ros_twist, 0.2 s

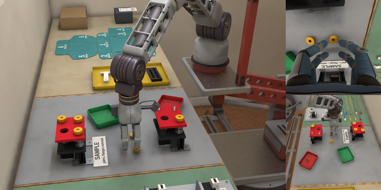R 742 531 841, -1 -1 -100, 4 100 -1, 28, tips 19 -22 146, 18 22 147, -18 22 146, -18 -22 146. Camera 839 1392 1502, -14 -86 -50, -99 16 0

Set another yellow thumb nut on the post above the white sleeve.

twist: {linear: {x: -0.005, y: 0.001, z: -0.016}, angular: {x: 0.00, y: 0.00, z: 0.00}}
gripper: {position: 0.028}
thumb: {thumb_x: 0.000, thumb_y: 0.000, thumb_z: 0.000}
index: {index_x: 0.000, index_y: 0.000, index_z: 0.000}
middle: {middle_x: 0.000, middle_y: 0.000, middle_z: 0.000}
ring: {ring_x: 0.000, ring_y: 0.000, ring_z: 0.000}
